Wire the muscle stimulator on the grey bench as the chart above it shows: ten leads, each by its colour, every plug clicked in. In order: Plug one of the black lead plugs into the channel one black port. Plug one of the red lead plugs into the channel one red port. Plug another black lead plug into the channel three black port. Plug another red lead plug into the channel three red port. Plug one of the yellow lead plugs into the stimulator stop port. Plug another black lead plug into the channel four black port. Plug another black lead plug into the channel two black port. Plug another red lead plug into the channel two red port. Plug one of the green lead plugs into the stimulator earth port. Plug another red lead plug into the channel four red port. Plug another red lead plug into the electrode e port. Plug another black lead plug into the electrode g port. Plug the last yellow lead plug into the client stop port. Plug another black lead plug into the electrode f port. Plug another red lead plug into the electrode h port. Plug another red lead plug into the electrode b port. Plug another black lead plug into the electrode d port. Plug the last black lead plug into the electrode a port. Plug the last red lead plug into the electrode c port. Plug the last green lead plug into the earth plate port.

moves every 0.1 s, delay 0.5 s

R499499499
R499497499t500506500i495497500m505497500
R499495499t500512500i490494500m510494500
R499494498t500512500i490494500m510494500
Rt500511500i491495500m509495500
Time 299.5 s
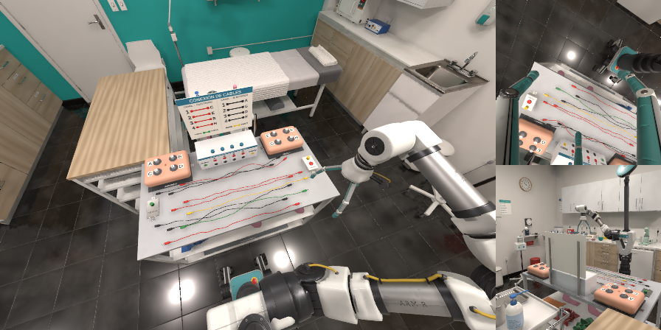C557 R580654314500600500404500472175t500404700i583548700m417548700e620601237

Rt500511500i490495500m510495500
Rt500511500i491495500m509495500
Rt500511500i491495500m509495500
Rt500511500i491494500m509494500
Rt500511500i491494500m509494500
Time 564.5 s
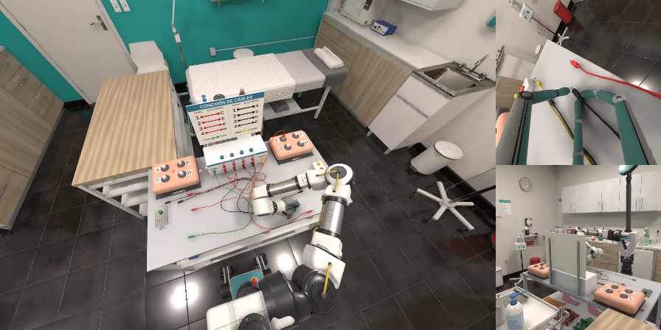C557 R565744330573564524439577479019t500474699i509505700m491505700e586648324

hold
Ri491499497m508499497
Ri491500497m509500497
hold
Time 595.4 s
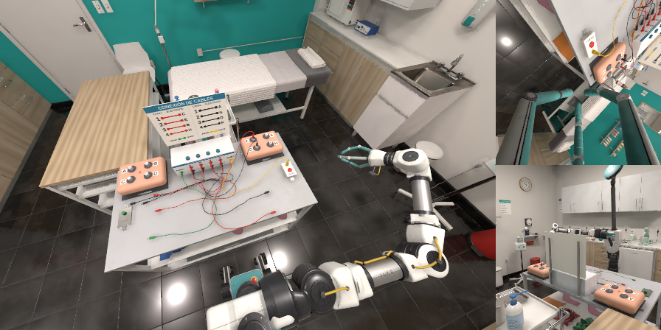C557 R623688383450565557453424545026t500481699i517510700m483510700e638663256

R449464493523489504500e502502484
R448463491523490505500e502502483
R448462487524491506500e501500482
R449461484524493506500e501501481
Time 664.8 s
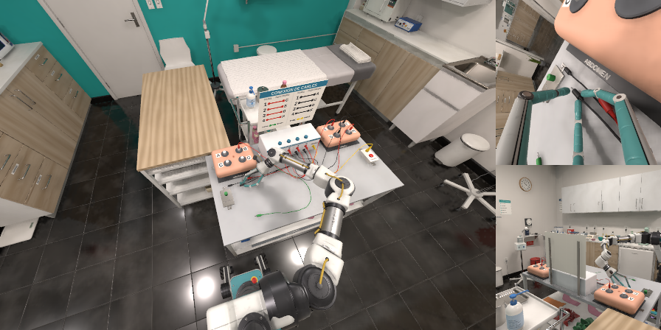C557 R489744368430564469559577526022t500474700i512506700m489506699e593667321

Ri491499497m507497497
hold
Rm507499498
Ri492500497m509500497
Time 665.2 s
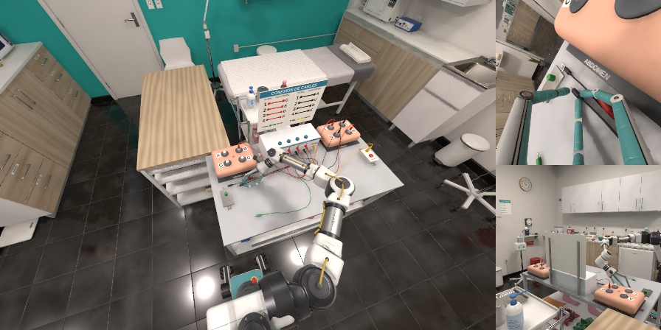C557 R489744368430564469559577526018t500474700i509505701m491505701e593667321

Rm509501497
Ri491500497m509501497
hold
hold
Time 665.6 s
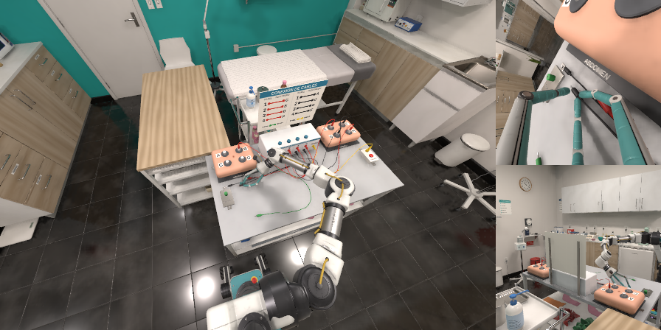C557 R489745368430564469559577526017t500474700i507504701m492503701e593667321

hold
hold
R500499499
hold
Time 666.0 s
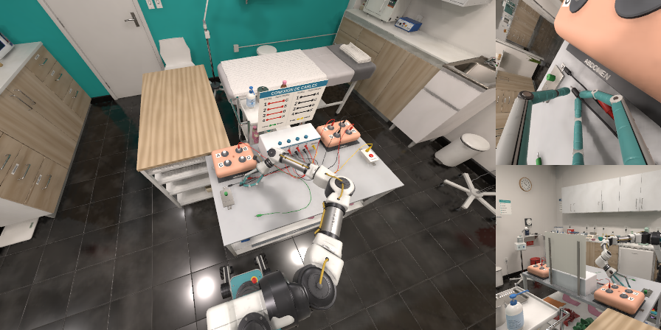C557 R489745368430564469559577526017t500474700i508505700m492504700e593667321

hold
R500499499
R500498499
R500496499
R500491499501500499500e499493501
R499481500503499497500
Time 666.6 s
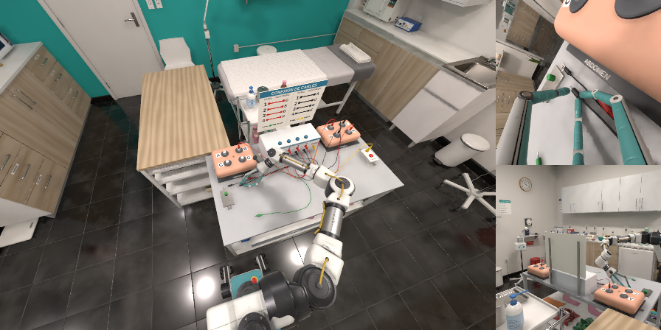C557 R489745368430564469559577526017t500474700i508505700m492504700e593667321

R498471502506497494500
R496463504510495489500
R496463505512494487500
R495468504512495487500
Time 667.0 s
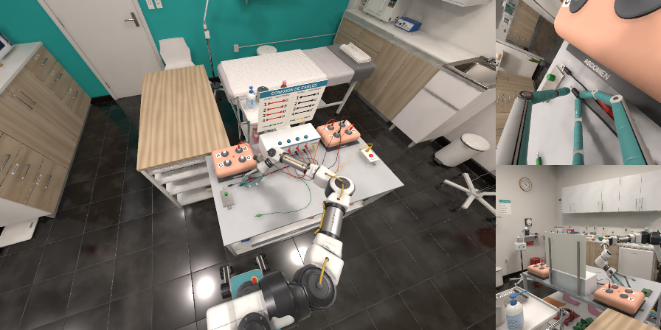C557 R489744368430564469559577526017t500474700i508505700m492505701e593667321

R496477502509496490500
hold
hold
hold
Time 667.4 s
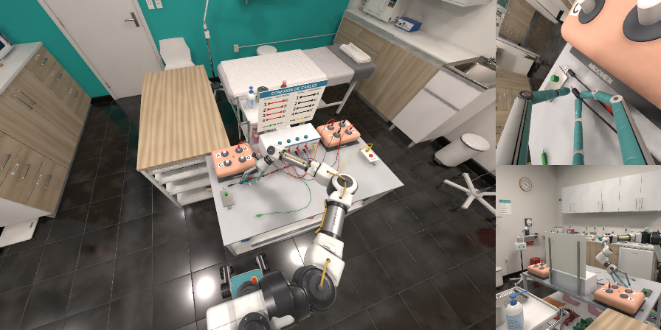C557 R489736369436571472563570533017t500474700i507505700m492505701e592658321

hold
hold
hold
hold
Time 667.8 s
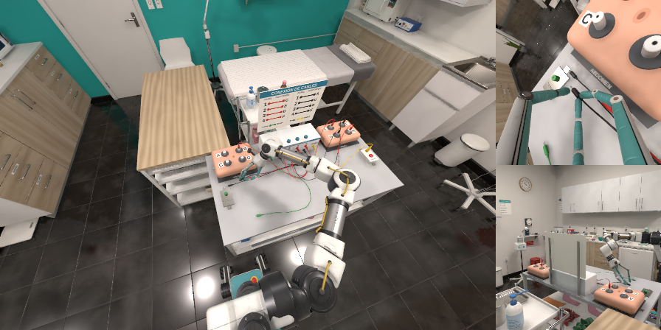C557 R489730371445580476568560542017t500474700i507505700m492505701e591653322

R499495499502499498500
R498490501504498496500
R496483503508496492500
R495477504512494488500e486475504
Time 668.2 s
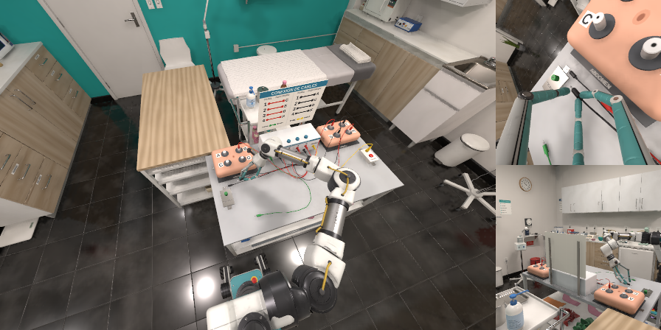C557 R489730371445580476568559542017t500474700i507505700m492505701e591653322

R494472506515493485500
R494469507516492483500
R493468509516492482500
R492469510516492482500
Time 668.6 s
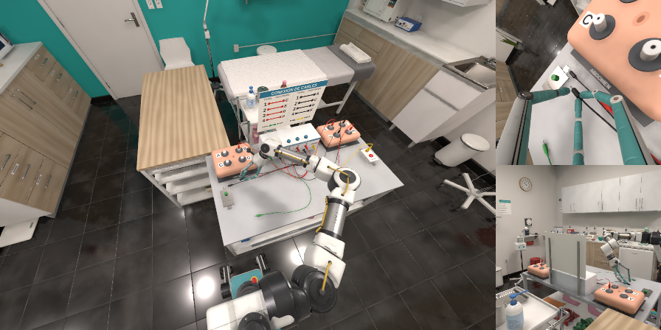C557 R489728371448582478569556545017t500474700i507505700m492505701e590651322

R492470511517492482500
R492471512517492482500
R492472513517492482500e469471501
R491473514517492481500
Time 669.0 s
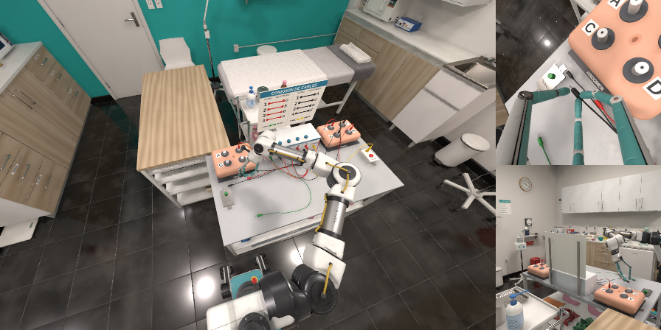C557 R489720374463592488573537558017t500474700i507506700m492505701e584640323

R491475515517492481500
R490476516517492482500
R490479518517492482500
R490482520518492482500
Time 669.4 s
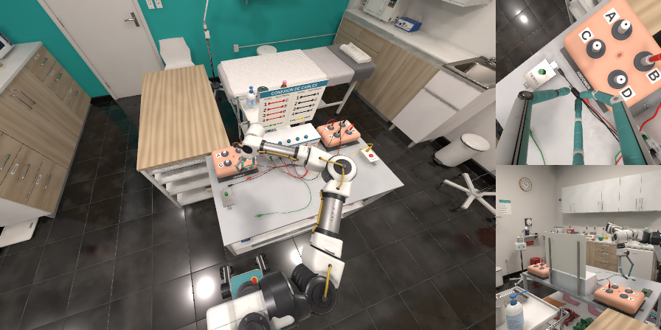C557 R488711379483598503572510569017t500474700i507506700m492505701e574631324

R490487522518492482500
R490493522517492482500
R489500523517492482500e465498502
R489509522516492483500e465502503
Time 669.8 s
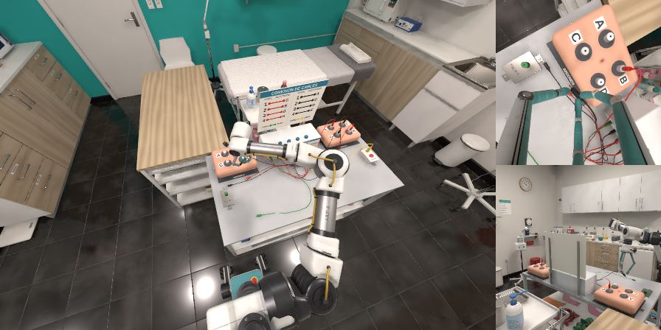C557 R486704386502598521564483575018t500474700i507506700m492505701e563623324

R490517519514493485500
R492522516512494488500
R495521512
R497516508505498496500
